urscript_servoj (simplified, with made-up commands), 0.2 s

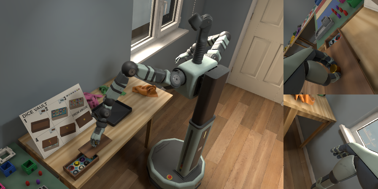R joints 155 68 -9 101 14 -26 -100, 438 -406 118, 0 2 -100, 73 68 2, 81, tips 13 -10 103, 18 89 104, 3 90 105, -11 90 102. L joints 141 52 -54 91 18 -2 44, 163 724 89, 0 0 -100, 43 -90 0, 14, tips 13 -26 104, 20 -54 105, 5 -52 104, -9 -36 47. Torso joints 735. Base. Camera -636 1194 1194, 55 -56 -62, -67 -74 8
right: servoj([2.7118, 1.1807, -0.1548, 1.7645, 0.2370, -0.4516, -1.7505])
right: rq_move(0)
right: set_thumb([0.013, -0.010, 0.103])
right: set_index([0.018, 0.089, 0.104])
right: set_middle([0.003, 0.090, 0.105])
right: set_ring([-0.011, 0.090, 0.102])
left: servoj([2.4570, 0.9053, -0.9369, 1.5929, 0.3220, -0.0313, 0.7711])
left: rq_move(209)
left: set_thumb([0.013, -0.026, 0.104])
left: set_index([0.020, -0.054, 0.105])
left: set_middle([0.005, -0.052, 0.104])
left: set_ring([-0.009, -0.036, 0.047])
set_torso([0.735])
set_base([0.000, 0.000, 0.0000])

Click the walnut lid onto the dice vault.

left: servoj([2.4387, 0.9378, -0.9248, 1.5193, 0.3380, -0.0808, 0.7876])
left: rq_move(253)
left: set_thumb([0.014, -0.035, 0.102])
left: set_index([0.019, -0.049, 0.104])
left: set_middle([0.005, -0.050, 0.103])
left: set_ring([-0.009, -0.036, 0.048])
set_base([0.000, 0.000, 0.0001])
